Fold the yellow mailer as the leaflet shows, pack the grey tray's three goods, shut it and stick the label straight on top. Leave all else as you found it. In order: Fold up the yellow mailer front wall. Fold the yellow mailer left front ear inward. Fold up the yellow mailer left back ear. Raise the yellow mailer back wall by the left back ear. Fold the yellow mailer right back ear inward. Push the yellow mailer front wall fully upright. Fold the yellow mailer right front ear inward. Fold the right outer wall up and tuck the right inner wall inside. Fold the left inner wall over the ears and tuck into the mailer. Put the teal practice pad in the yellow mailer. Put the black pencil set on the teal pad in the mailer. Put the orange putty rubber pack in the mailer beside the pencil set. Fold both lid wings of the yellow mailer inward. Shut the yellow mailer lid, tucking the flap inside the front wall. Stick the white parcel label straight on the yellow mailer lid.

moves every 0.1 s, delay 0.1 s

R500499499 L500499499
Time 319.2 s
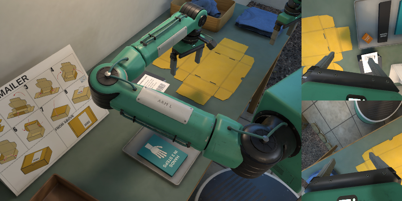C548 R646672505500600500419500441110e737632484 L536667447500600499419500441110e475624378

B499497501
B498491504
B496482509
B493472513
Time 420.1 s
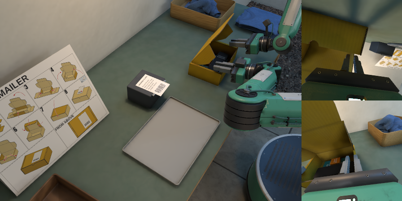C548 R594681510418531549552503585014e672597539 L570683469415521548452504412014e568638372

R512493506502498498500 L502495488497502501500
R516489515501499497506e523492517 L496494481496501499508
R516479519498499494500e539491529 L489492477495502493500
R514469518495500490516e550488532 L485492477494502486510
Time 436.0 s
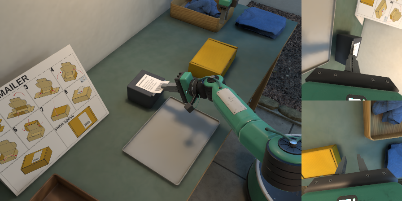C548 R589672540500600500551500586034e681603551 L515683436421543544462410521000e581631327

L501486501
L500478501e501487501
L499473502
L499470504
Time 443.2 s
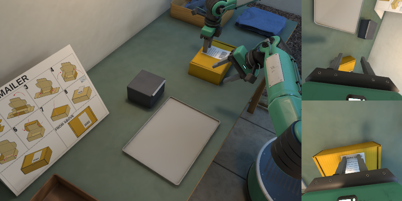C548 R567686503500600500551500586034e656614527 L566665436442574534436433537060e584617327

hold
hold
L501499501
L501499502
L501499502
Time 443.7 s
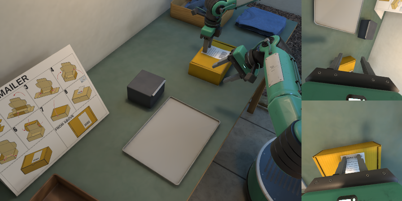C548 R567686503500600500551500586034e656613527 L566664436442574533436433538060e584617327

hold
hold
R501500500
R502496500
R507492497
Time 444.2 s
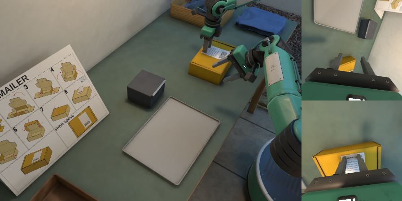C548 R567686503500600500551500586034e656613527 L566665437442574533436433538060e583617328

R512489494
R516494492 L503498500
R516503492
R510509495
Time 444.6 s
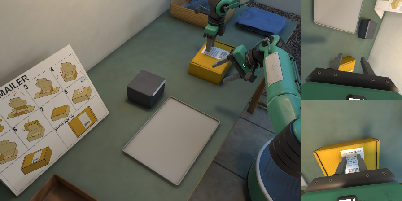C548 R572684500500600500551500586034e659609530 L566664437442574533436433538060e583617328

R504510498
R502507499
R502503500
R502498500
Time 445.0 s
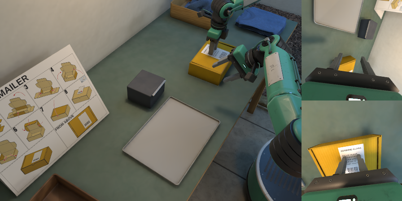C548 R573687500500600501551500586034e659610531 L566664437442574533436433538060e583617328

R503492499
R509490495
R515492492
R516499492
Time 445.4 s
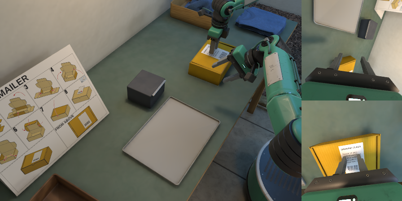C548 R575684498500600500551500586034e661607532 L566664437442574533436433538060e583617328

R512505494e502497501
R507509496
R504509498
R502506500
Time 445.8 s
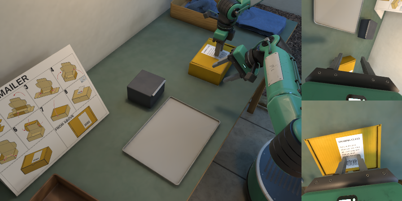C548 R579686496500600500551500586034e662606532 L566664437442574533436433538060e583617328

hold
R502498500
R503492499
R509490496
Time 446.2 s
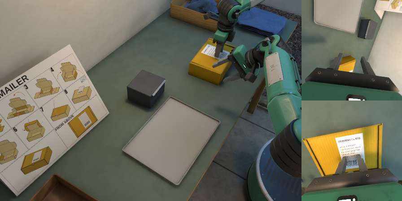C548 R579687496500600500551500586034e662606532 L566665437442574533436433538060e583617328

R515492492
R515499492
R512505494
R508510497
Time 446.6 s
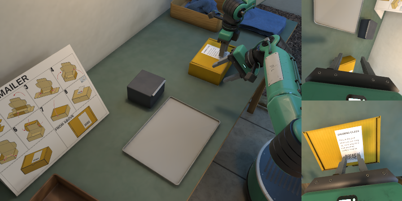C548 R584685493500600500551500586034e665603534 L566664437442574534436433538060e583617328

R504510499
hold
hold
hold
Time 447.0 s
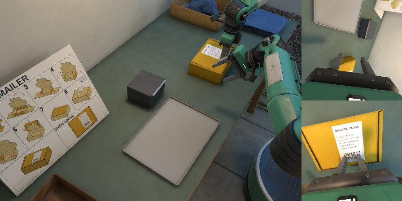C548 R586687492500600501551500586034e665604534 L566664437442574533436433538060e583617328

R501495500
R501485501500500500500
R504473507
R510468515500500501509
R517473527
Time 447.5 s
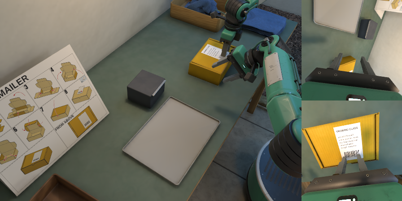C548 R586682493500600501551500586034e666601535 L566665437442574533436433538060e583617328

R522482537500501500512
R525487542e529491523
R526487541500500500505e530493523
R526486541e531496523
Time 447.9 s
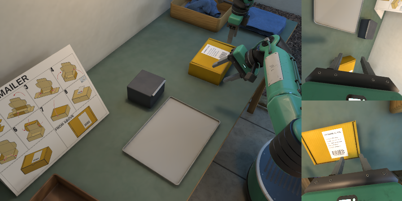C548 R595672510499600501551500586054e682595547 L566664437442574533436433538060e583617328

R526488541500500500506
R525488541
R524488539
R515492524
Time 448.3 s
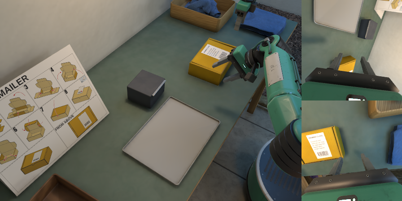C548 R605668525499600501551500586060e693594554 L566664437442574534436433538060e583617327

R506497508
R501500500501500499500
hold
hold
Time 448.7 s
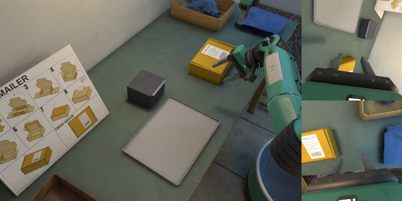C548 R608666532499600501551500586060e698595557 L566664437442574533436433538060e583617327

hold
hold
hold
hold
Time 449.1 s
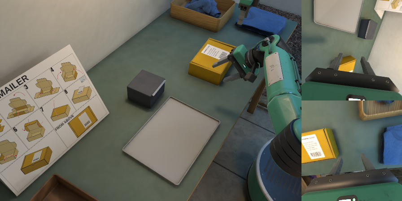C548 R608666532500600501551499586060e698594557 L566664437442574533436433538060e583617327

hold
hold
hold
hold
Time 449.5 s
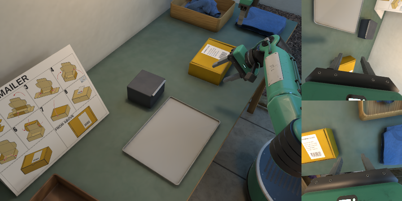C548 R608666532500600501551499586060e698594557 L566664437442574533436433538060e583617327

done
